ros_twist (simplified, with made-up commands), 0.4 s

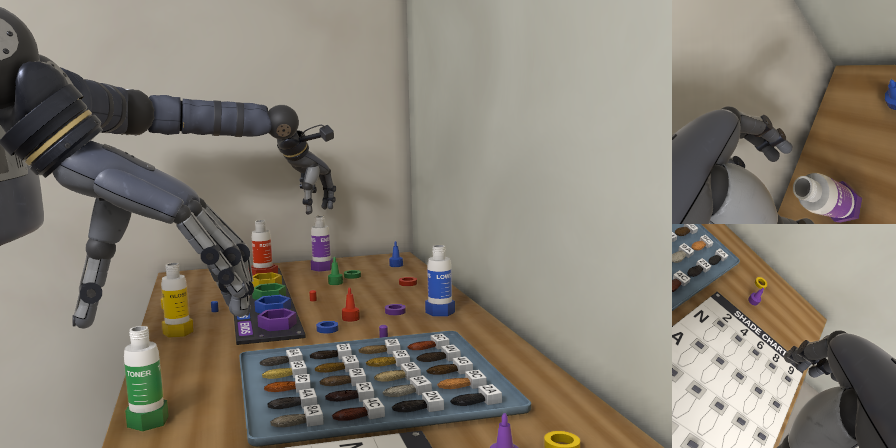R 406 -314 238, 0 0 -100, 96 30 0, 96, tips 15 -12 123, 21 106 124, 4 106 125, -13 107 122, -28 104 102. L 462 741 149, 0 -1 -100, -48 -88 1, 62, tips 15 -8 125, 24 -85 126, 6 -85 126, -10 -40 66, -21 -39 59. Base. Camera 573 -849 395, -5 98 -18, 100 4 -5

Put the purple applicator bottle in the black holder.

right_twist: {linear: {x: 0.000, y: 0.000, z: 0.000}, angular: {x: 0.00, y: 0.00, z: 0.00}}
right_gripper: {position: 0.096}
right_thumb: {thumb_x: 0.000, thumb_y: 0.000, thumb_z: 0.000}
right_index: {index_x: 0.000, index_y: 0.000, index_z: 0.000}
right_middle: {middle_x: 0.000, middle_y: 0.000, middle_z: 0.000}
right_ring: {ring_x: 0.000, ring_y: 0.000, ring_z: 0.000}
right_little: {little_x: 0.000, little_y: 0.000, little_z: 0.000}
left_twist: {linear: {x: 0.003, y: 0.003, z: -0.028}, angular: {x: 0.01, y: 0.01, z: 0.00}}
left_gripper: {position: 0.061}
left_thumb: {thumb_x: -0.001, thumb_y: -0.004, thumb_z: 0.000}
left_index: {index_x: 0.000, index_y: 0.002, index_z: 0.000}
left_middle: {middle_x: 0.000, middle_y: 0.005, middle_z: 0.000}
left_ring: {ring_x: 0.000, ring_y: 0.000, ring_z: 0.000}
left_little: {little_x: 0.000, little_y: 0.000, little_z: 0.000}
cmd_vel: {linear: {x: 0.000, y: 0.000}, angular: {z: 0.000}}
